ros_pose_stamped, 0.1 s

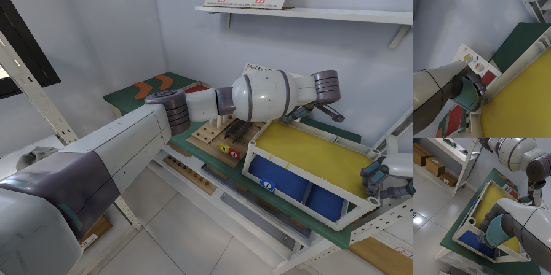R 602 -319 184, 4 -3 -100, 28 96 -2, 1, tips 20 48 153, 28 69 155, 6 69 155. L 879 -78 185, 17 35 -92, -96 28 -7, 1, tips 22 -45 153, 33 -66 154, 9 -67 154. Base. Head 23 42. Camera 208 32 592, 69 29 -67, 39 -92 0
right_pose: {position: {x: 0.6016, y: -0.3194, z: 0.1836}, orientation: {x: 0.140, y: 0.990, z: -0.011, w: 0.019}}
right_gripper: {position: 0.0009}
right_thumb: {thumb_x: 0.0195, thumb_y: 0.0477, thumb_z: 0.1529}
right_index: {index_x: 0.0279, index_y: 0.0690, index_z: 0.1552}
right_middle: {middle_x: 0.0063, middle_y: 0.0691, middle_z: 0.1547}
left_pose: {position: {x: 0.8794, y: -0.0781, z: 0.1845}, orientation: {x: -0.594, y: 0.780, z: 0.088, w: 0.179}}
left_gripper: {position: 0.0010}
left_thumb: {thumb_x: 0.0224, thumb_y: -0.0451, thumb_z: 0.1527}
left_index: {index_x: 0.0334, index_y: -0.0660, index_z: 0.1539}
left_middle: {middle_x: 0.0091, middle_y: -0.0669, middle_z: 0.1541}
base: {forward: 0.0000, left: 0.0000, turn_left: 0.000}
head: {pan: 0.396, tilt: 0.734}

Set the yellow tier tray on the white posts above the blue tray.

right_pose: {position: {x: 0.6018, y: -0.3196, z: 0.1830}, orientation: {x: 0.141, y: 0.990, z: -0.012, w: 0.018}}
right_gripper: {position: 0.0014}
right_thumb: {thumb_x: 0.0195, thumb_y: 0.0472, thumb_z: 0.1524}
right_index: {index_x: 0.0279, index_y: 0.0694, index_z: 0.1547}
right_middle: {middle_x: 0.0063, middle_y: 0.0700, middle_z: 0.1542}
left_pose: {position: {x: 0.8803, y: -0.0774, z: 0.1835}, orientation: {x: -0.593, y: 0.780, z: 0.090, w: 0.179}}
left_gripper: {position: 0.0017}
left_thumb: {thumb_x: 0.0222, thumb_y: -0.0459, thumb_z: 0.1520}
left_index: {index_x: 0.0334, index_y: -0.0675, index_z: 0.1539}
left_middle: {middle_x: 0.0091, middle_y: -0.0683, middle_z: 0.1542}
head: {pan: 0.398, tilt: 0.734}
